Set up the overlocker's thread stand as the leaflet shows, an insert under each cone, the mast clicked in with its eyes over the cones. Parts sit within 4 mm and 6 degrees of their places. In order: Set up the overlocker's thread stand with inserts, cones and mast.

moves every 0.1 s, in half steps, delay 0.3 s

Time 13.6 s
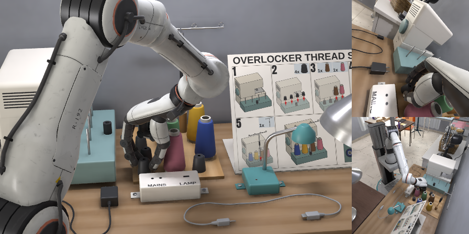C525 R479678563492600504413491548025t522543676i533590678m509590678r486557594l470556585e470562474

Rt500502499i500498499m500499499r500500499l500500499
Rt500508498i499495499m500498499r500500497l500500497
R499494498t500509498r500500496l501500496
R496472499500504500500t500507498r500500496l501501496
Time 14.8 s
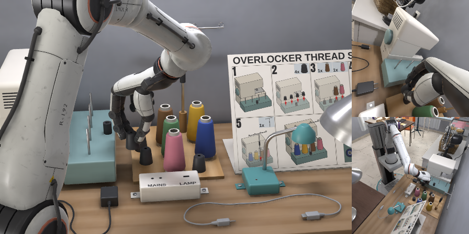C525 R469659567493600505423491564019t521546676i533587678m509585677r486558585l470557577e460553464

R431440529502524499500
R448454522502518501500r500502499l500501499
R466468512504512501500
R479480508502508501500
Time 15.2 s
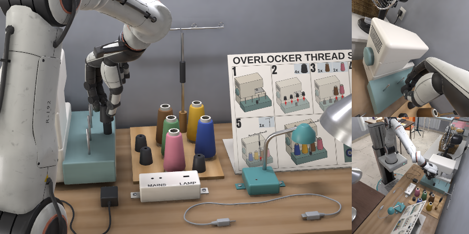C525 R453645575495600506439492578018t521546676i534586678m509585677r486559581l469559573e451548456

R487486504502504499500
R492490502502502499500
R496494499502502501500
R498496499
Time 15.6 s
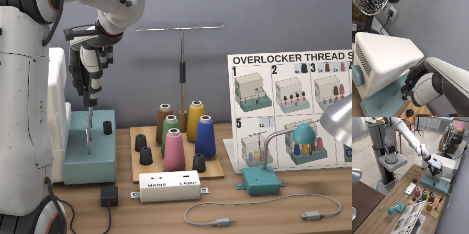C525 R445638578495600507447492585018t521546676i534586678m509585677r486560580l469560572e447546452

hold
R499496498500500500500
R499498498
hold
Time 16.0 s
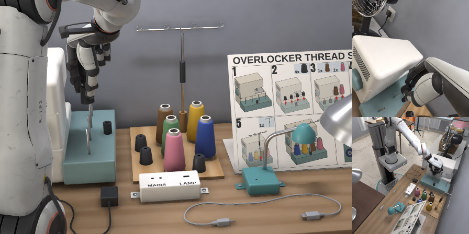C525 R443636579495600508449491585018t521546676i534586678m509585677r486560580l469560572e447546452

hold
R502522499499494502500
R504542501498488507500
R504546501498490507500
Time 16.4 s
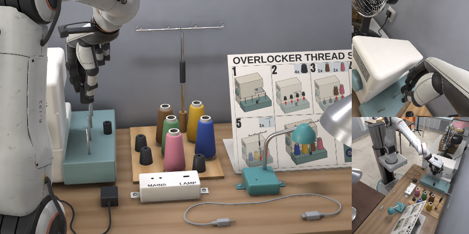C525 R443636579495600508449491585018t521546676i534586678m509585677r486560580l469560572e447546452

R502536499t502513497r499501499
R501530498500498500500
R501524496
R501514496
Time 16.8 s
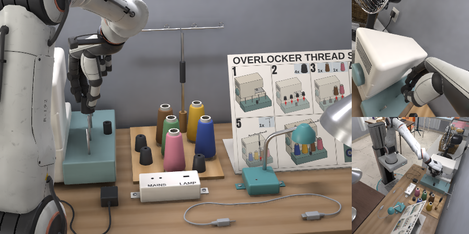C525 R443644580491599506444490582018t521546676i534586678m509585677r486560580l469560572e449548457

hold
hold
hold
R499516498
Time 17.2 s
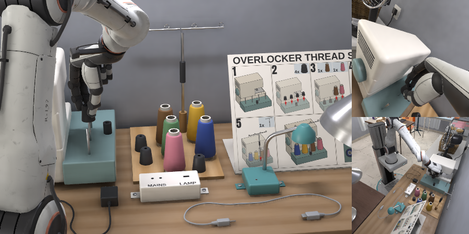C525 R443649579492599506443491582018t522546676i534586678m509585677r485561579l469560572e449549459

R500536500
R499548498
R499548498
R501546498
R501540498
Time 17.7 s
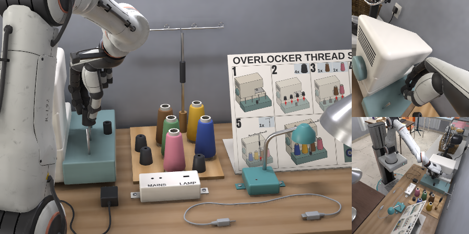C525 R443653579492600506443491582018t522546676i534586678m509584677r485561579l469560572e450549460

R499522498
R499506498
hold
hold
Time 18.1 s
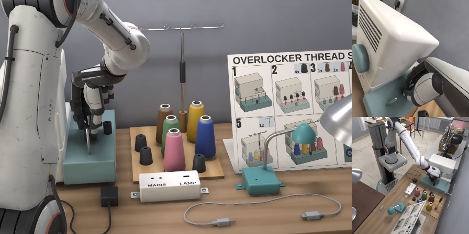C525 R444663579492600505443491582018t522546676i534586678m509584677r485561579l469560572e451551464

R499500498t500507498i499496499m500498499
Rt500499500i500499500m500499500
Ri500501500m500501500
Rt500499500i500502500m500502500
R501500498t500498500i500503500m500503500
Rt500498500i500503500m500503500
Rt500495500i500505500m500506500r500498505l501497503
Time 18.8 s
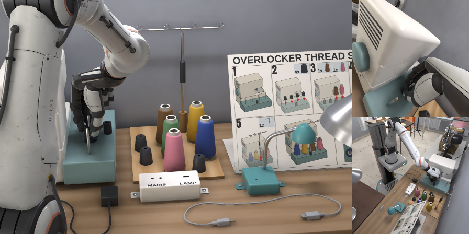C525 R443664579492599506443490582021t522544677i534587678m509585677r485561579l469560572e451551465

Rt500501500i500501500m500502500l500498504
R499480498t500496500i500505500m500506501r501496506l501497508
R499456498r500499507l501499505
R509430495502502501500
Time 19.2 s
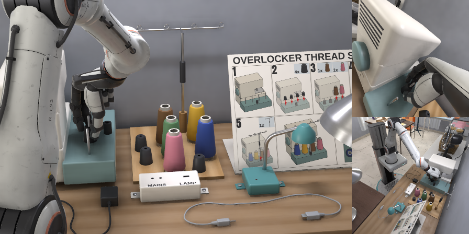C525 R443664579492599506443490582029t522540677i534592678m509590677r485559582l469558574e451551465

R522416491504502501500i500501500r500500506l501500502
R549426488506504500500r500500503l500500502
R578456481506504500500r500500503l500500502
R599482477509504502500r500500502l500500502
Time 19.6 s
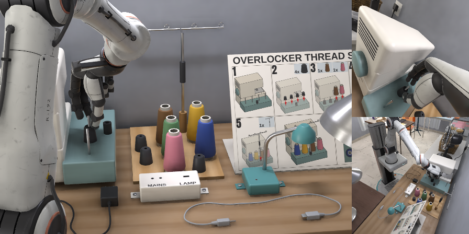C525 R445653579491599507444489582036t522538677i534595678m509595678r486557589l469556580e450549461

R605496475509506502500l501500502
R603506476509506502500
R605510475509506502500l501499501
R601512476508506500500
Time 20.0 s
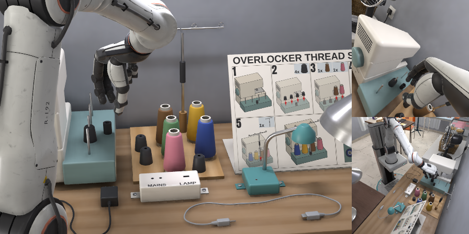C525 R462644576491599515447483583036t522538677i534595678m509595678r486557593l469556583e452547454

R603512476510506499500l500499501
R601516476510506499500
R601524476508506500500
R594538478508504500500
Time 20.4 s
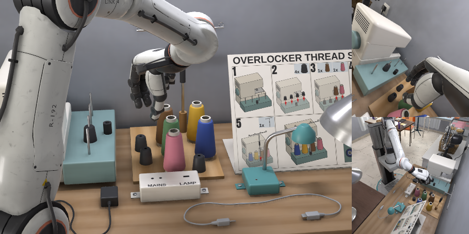C525 R484647572491597522451476584036t522538677i534595678m509595678r486557594l470555584e458548454

R582554480508506500500
R558558485508506500500
R533552490506504498500
R511536495504502499500
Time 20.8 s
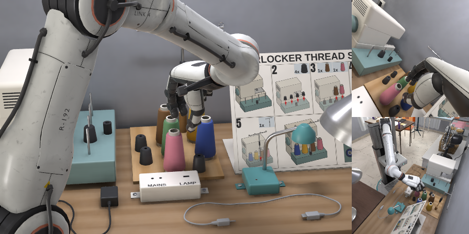C525 R506653567491595530454470583036t522538677i534595678m509595678r486557594l469555585e468552456

R501522498
R499510498
R498504499
hold
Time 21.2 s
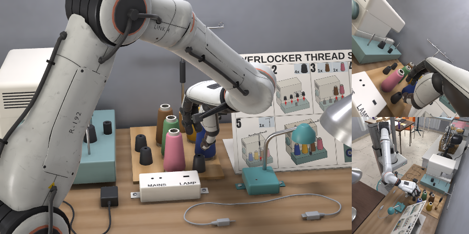C525 R512663566492594534456466583036t522538677i534595678m509595678r486557594l469555585e475556459

hold
R499502498
R499518498502500499500
R499536498
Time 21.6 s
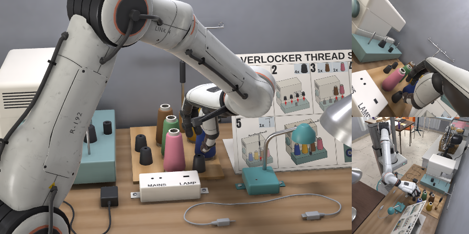C525 R512664566492594534456466583036t522538677i534595678m509595678r486557594l469555585e476556460

R499548498
R499550498
R498546499
R498536499
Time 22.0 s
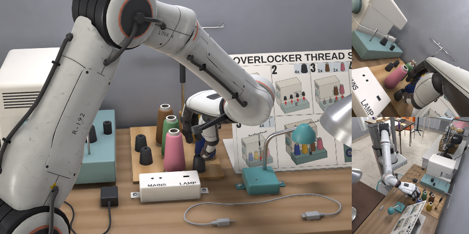C525 R512670566492594534456466583036t522538677i534595678m509595678r486557594l469555585e477557461

R498520499
R499506498
hold
hold
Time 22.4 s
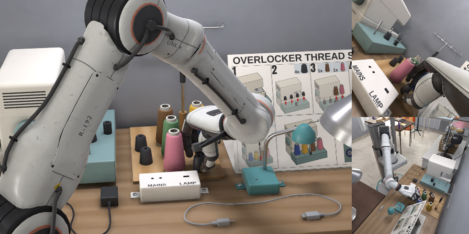C525 R512679566492594534456466583036t522538677i534595678m509595678r486557594l469555585e481561465

Rt500505500i500494500m500494500
hold
Rt500505500i500494500m500494500
Rt500504500i500494500m500494500
Rt500499500i500494500m500499500
Ri500493500m500500499
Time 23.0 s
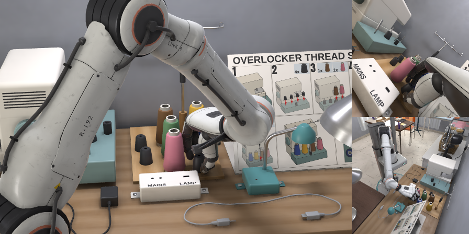C525 R512680566492594534456466583028t522541677i534591678m509590678r486557594l469555585e481562465

Rt500505499i499498499m500497498
Rt501512497i499497498m500494498r500501497l501501497
Ri499499499r500500496l501501496
Rt501512497i499497498m500494498r500500496l502501496
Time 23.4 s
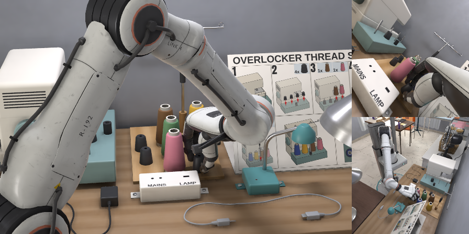C525 R512680566492594534456466583025t522540677i534585679m509588679r486557594l469555585e481562465

R499484498i499496499r500500496l501501496
R499460498r500500496
R498432499500498500500r500500496l500500497
R498408499500494500500m499494498r500501496l500501497
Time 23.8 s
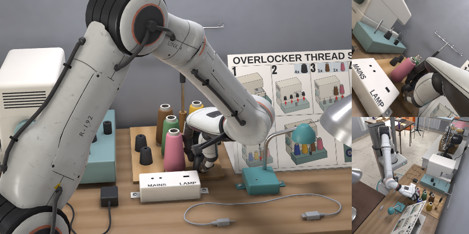C525 R512680566492594534456466583022t522543676i534585678m509587678r486557590l470556581e481562465

R489398505500492500500m499493498r500501496l500501497
R475404516500492500500t500512497i500496499r500501496l500501497
R455416530498492501500t500514496i499495498m500492497r499501496l500501497
R437432542498494501500t500515496
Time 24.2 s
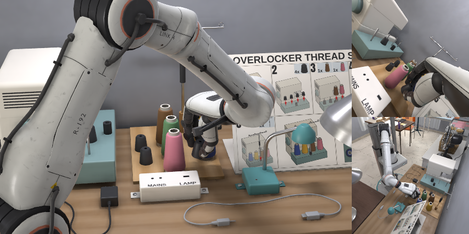C525 R512667566492593535454466582020t522544676i533585678m509587678r486557585l470557577e477557461

R425450549500494500500i499494498r499502498l500501498
R418466554502492499500m500492497
R413474557502492501500
R413482557502494501500i499495499r500502499
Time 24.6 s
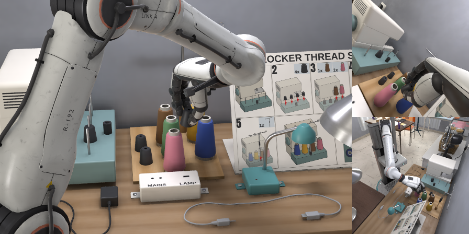C525 R501648574490594533450467580020t522544676i533584677m509586678r486558580l469559573e467552458

R413484557502494501500
R415486557502492499500
R415484557502492499500
R416486556502494501500
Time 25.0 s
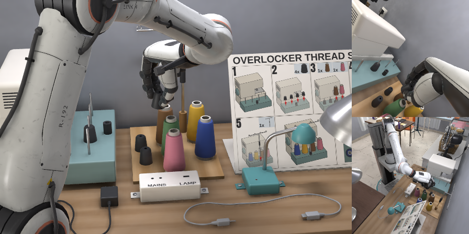C525 R485643585489594533446467577020t522544676i534584678m509586678r486560580l469559572e463552461

R414486555502494501500
R415486557502494501500
R418488556502494501500
R422494552502494501500
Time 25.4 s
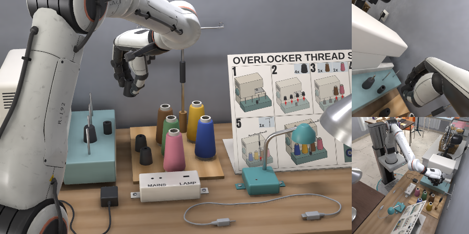C525 R466640598487594531442467574020t522544676i533584678m509586678r486561579l469559572e459554467

R432500545504494501500
R453504531504496501500
R472506519502498501500
R484508511502498501500
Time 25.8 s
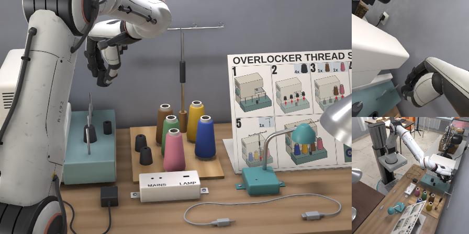C525 R448638610485594530438467572020t522544676i533584678m509586678r486561579l469559572e455558475

R493508504
R496506501
Rm499491496
R499502498
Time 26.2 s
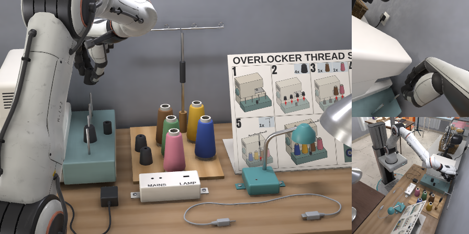C525 R440640615484594531436467570020t522544676i533584678m509586678r486561579l469559572e453560479

hold
R501500498
hold
hold
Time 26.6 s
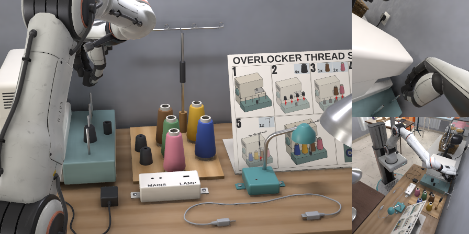C525 R439641616484594531436466569019t522544676i533584678m509586678r486561579l469559572e453561480

hold
R499502498496504495500
R498508499493508490500
R496508499490508486500
R498508499492508488500
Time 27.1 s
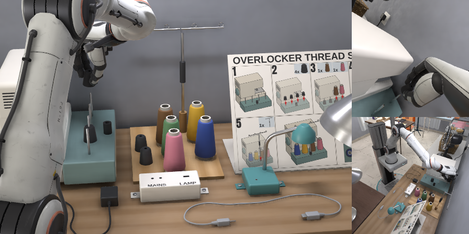C525 R440642616485594531437466570019t522544676i533584678m508586678r486561579l469559572e453561480

R498514499495506491500
R499520498
R501524498
R501524498
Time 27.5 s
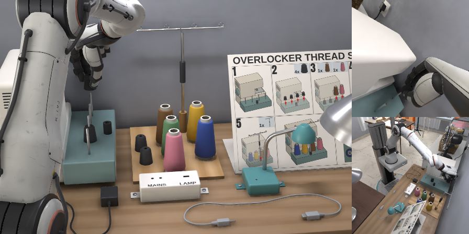C525 R439644616494597525439477575019t522544676i533584678m508586678r486561579l469559572e451560480

R501514498
hold
hold
hold
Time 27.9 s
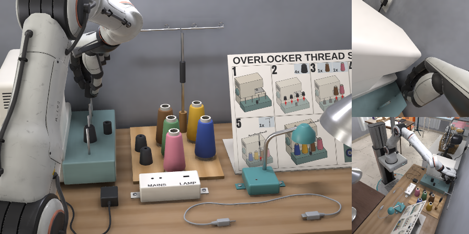C525 R439650616495597525439478576019t522544676i533584678m508586678r486561579l469559572e451561481

hold
hold
R502496499
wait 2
R501516498
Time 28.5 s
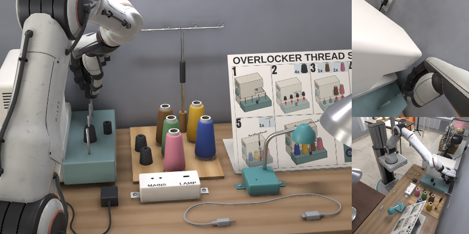C525 R439650616495597525439478576019t522544676i533584678m508586678r486561579l469559572e451561481

R501534498t499515496i500496499
R502548499
R502548499
R501548498
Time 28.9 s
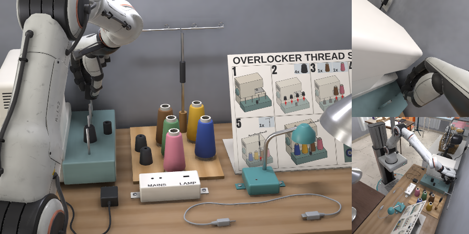C525 R439653616495597525439478576019t522544676i534584678m508586678r486561579l469559572e451562482

R501542498
R501522498
R502508499
hold
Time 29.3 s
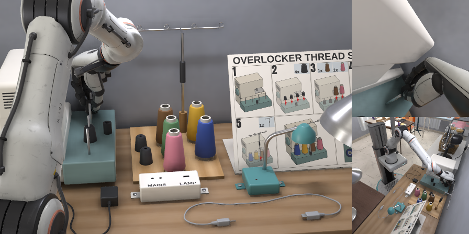C525 R439663616495597525439478576019t522544676i534584678m509586678r486561579l469559572e451564484

hold
R502498499t499507498i499498499m500495498
Rt500501500i500499500m500499500
R501496498t500499500i500501500m500501500
Rt500499500i500502500m500502500
Rt500498500i500503500m500502500
R502498499t500497500i500503500m500503500
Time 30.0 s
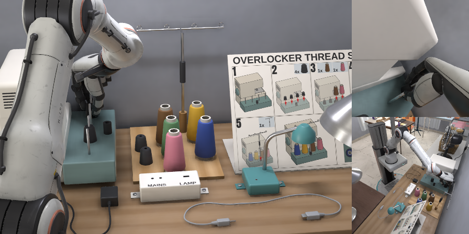C525 R439665616495597525439478576021t522543677i534584678m509587678r486561579l469559572e451565485

Rt500494500i500509500m500506500r500498505l501498505
R501498498t499500500i500504500m500501500l500498504
R501480496t499499500i500505500m500503500r500497510l501497508
R501452496t500501500l500499505
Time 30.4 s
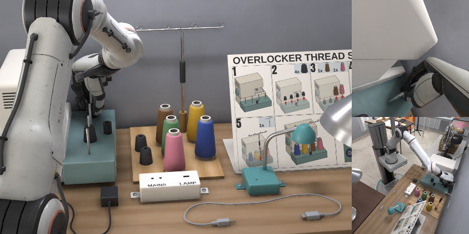C525 R440664616496597525439478576027t522540677i534588678m509590678r486561579l469559572e451565485

R507424496496496499500r500500505
R516408491487488500500r500500503l501500502
R544434479480482497500r500500503l501500502
R574484461474478497500i499500500l501500502
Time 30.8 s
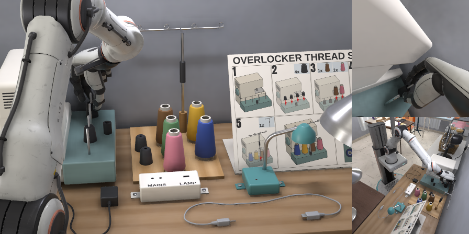C525 R440658615495597525438478575033t521539677i534594678m509594678r486558590l469556580e451564484

R588532453470476498500r500499502l500500503
R584554454472476498500
R581564455472476498500
R579566456470474496500
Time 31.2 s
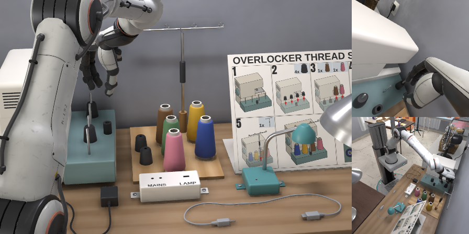C525 R451649609495599510428489568034t522539677i534594678m509594678r486558593l470556582e455565485

R568560461474478497500
R552546470479484498500
R535530477485490498500
R519518488491494498500
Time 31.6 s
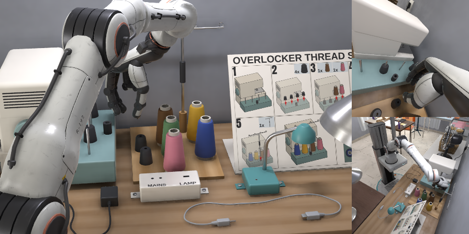C525 R468662599497600490416503554034t522539677i533594678m509594678r486557594l469556584e465578494

R510510493496496499500
R505504494496498499500
R503500495
hold
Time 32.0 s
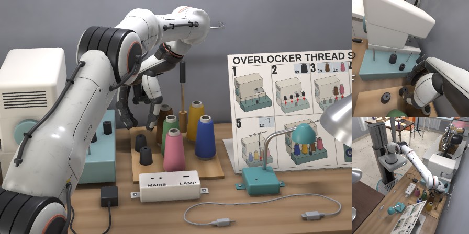C525 R474668595499598482413508548034t522539677i533594678m509594678r486557594l469556584e470588499

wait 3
R499500498
R498500499
hold
hold
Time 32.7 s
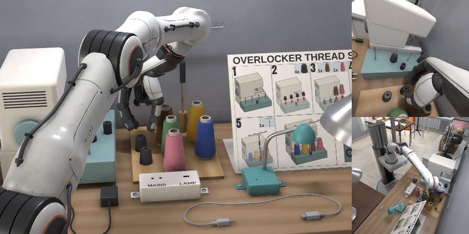C525 R475669595499598480412509547034t522539677i533594678m509594678r486557594l469556584e470590500

hold
R498518499
R496538499
R497548497
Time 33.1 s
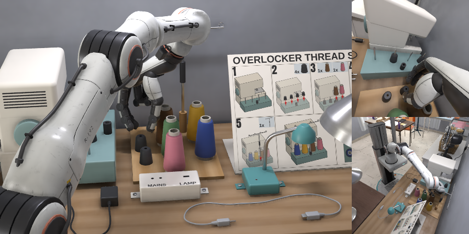C525 R475669595499598480412509547034t522539677i533594678m509594678r486557594l469556584e470590500

R499538496
R499520498
hold
hold
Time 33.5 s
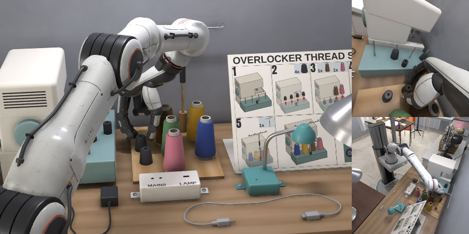C525 R474677595499598480412509547034t522539677i533594678m509594678r486557594l469556584e470592501

R501498498
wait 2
Rt500505500i500495500m500495500
hold
Rt500505500i500494500m500495500
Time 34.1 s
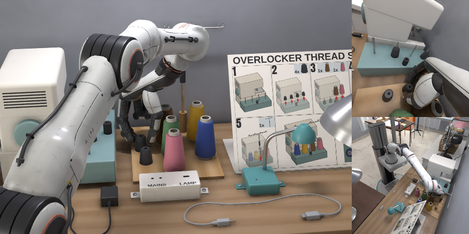C525 R474679595499598480412509547034t522539677i533594678m509594678r486557594l469556584e470592501

Rt500504500i500494500m500495500
Rt499504500i500495500m500495500
Rt499499500i500494500m500499500
Rt500506498i500498499m500498498l501500499
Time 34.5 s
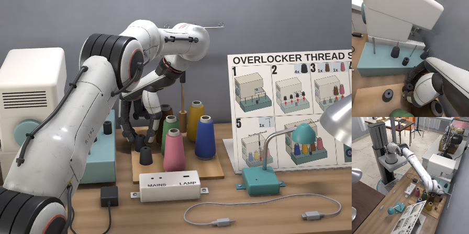C525 R474679595499598480412509547023t522544677i533588678m509589678r486557594l469556584e470592501

Rt501512496i499496498m500496497r500500496l501500497
Rt502516496i499496498m500494498l501501496
Rt501511497i499496498m500495498r500500496
R498484499i499495498r500500496l501501496
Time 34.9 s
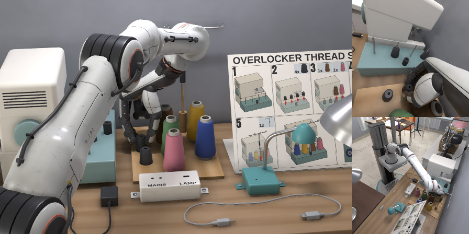C525 R474679595499598480412509547021t521544677i534585678m509587678r486557593l470556584e470592501

R496458499500504500500t501509498r500500496
R485430500502510499500t501510498m500494498r500501496l500501497
R466414500502514499500r500501496l500501497
R451408502500518500500t502511497i499494499r500501496l500501497
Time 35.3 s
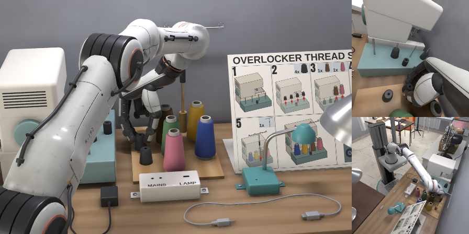C525 R474677595499598480413509548020t522546676i534586678m509587678r486557588l470557579e470592501

R440410503500518500500t502513496i499493498m499493497r499501496l500501497
R435416505500518500500t502514496l500501497
R430416504501518502500r499502498
R432422503500518500500r500502498
